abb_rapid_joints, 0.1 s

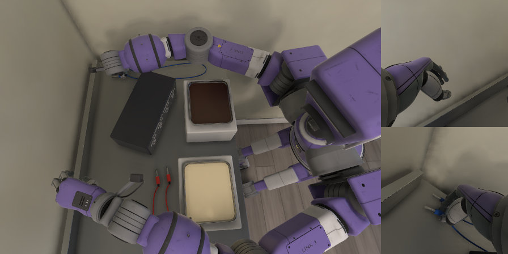R joints 125 41 -100 45 61 -92 105, 630 -498 15, 5 -1 -100, -17 -99 0, 7, tips 14 35 125, 25 57 126, 6 57 125, -10 40 61. L joints 122 18 -75 60 74 -31 25, 763 -41 194, 36 -48 -80, -78 30 -54, 24, tips 15 -27 125, 24 -66 125, 6 -66 125, -10 -40 67. Torso joints 337. Base. Camera 503 101 749, -12 -36 -93, -97 25 3
T_ROB_R: MoveAbsJ [125.2,41.4,-100.0,44.9,60.8,-91.9,104.6], vmax, fine, tool0;
T_ROB_R: g_MoveTo 7.3;
T_ROB_R: Set_thumb [14.4,34.6,124.6];
T_ROB_R: Set_index [24.6,57.1,126.3];
T_ROB_R: Set_middle [6.3,56.6,125.1];
T_ROB_R: Set_ring [-10.0,40.4,60.6];
T_ROB_L: MoveAbsJ [122.5,17.7,-74.8,59.8,74.3,-31.5,24.6], vmax, fine, tool0;
T_ROB_L: g_MoveTo 23.8;
T_ROB_L: Set_thumb [14.8,-27.3,124.6];
T_ROB_L: Set_index [23.5,-66.2,125.0];
T_ROB_L: Set_middle [6.0,-66.2,125.2];
T_ROB_L: Set_ring [-10.0,-40.1,66.6];
Set_torso [337.3];
Set_base [0.0,0.0,0.0];

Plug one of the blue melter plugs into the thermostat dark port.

T_ROB_R: MoveAbsJ [125.1,41.3,-100.0,44.7,60.9,-91.8,104.5], vmax, fine, tool0;
T_ROB_R: g_MoveTo 0.0;
T_ROB_R: Set_thumb [15.9,45.3,121.4];
T_ROB_R: Set_index [22.9,49.8,123.8];
T_ROB_R: Set_middle [6.0,52.9,123.5];
T_ROB_R: Set_ring [-10.0,40.4,58.6];
T_ROB_L: MoveAbsJ [122.5,17.7,-74.8,59.7,74.3,-31.5,24.5], vmax, fine, tool0;
T_ROB_L: Set_thumb [14.7,-27.1,124.6];
T_ROB_L: Set_index [23.4,-66.1,125.5];
T_ROB_L: Set_middle [6.0,-65.9,125.4];
T_ROB_L: Set_ring [-10.1,-39.7,66.4];
Set_base [-0.2,0.1,0.0];
